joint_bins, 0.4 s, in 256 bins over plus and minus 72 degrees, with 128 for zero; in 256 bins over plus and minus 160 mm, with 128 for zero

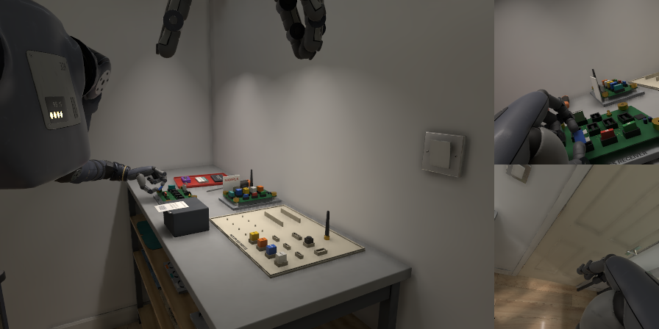R joints 118 73 -77 131 91 -95 58, 400 -269 454, 0 0 -100, 100 0 0, 96, tips 15 -12 123, 21 106 124, 4 106 125, -13 107 122, -28 104 102. L joints -30 26 80 55 113 -80 -77, 142 676 50, 66 -18 -73, -73 -37 -57, 6, tips 18 -31 107, 18 -61 109, 6 -44 66, -10 -41 58, -21 -40 53. Torso joints 820. Base. Camera 390 -574 414, 6 97 -21, 100 -6 0

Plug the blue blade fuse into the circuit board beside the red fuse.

128 128 128 128 128 128 128 255 128 128 128 128 128 128 128 128 128 128 128 128 128 128 128 121 120 120 166 121 138 140 0 128 128 128 128 128 128 128 127 126 128 127 127 128 127 127 128 128 128 128
